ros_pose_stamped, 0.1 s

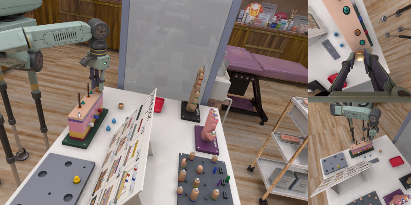R 621 -55 161, 0 0 -100, -93 37 0, 25. Camera 986 -801 622, -12 84 -53, 96 23 14
pose: {position: {x: 0.6213, y: -0.0547, z: 0.1609}, orientation: {x: 0.560, y: -0.828, z: 0.000, w: 0.000}}
gripper: {position: 0.0247}

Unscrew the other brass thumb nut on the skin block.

pose: {position: {x: 0.6213, y: -0.0547, z: 0.1609}, orientation: {x: 0.676, y: -0.736, z: 0.000, w: 0.000}}
gripper: {position: 0.0155}
